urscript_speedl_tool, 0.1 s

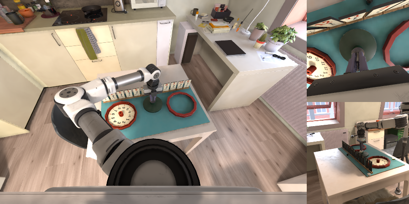R -4 601 461, 0 100 0, 98 0 20, 9. Base. Head 0 54. Camera 1427, 0 81 59, 100 0 0

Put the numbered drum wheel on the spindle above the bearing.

speedl(in_tool([0.000, -0.001, -0.035, 0.00, 0.00, 0.00]), a=5)
rq_move(255)
set_base([0.000, 0.000, 0.00])
set_head([0.00, 0.00])
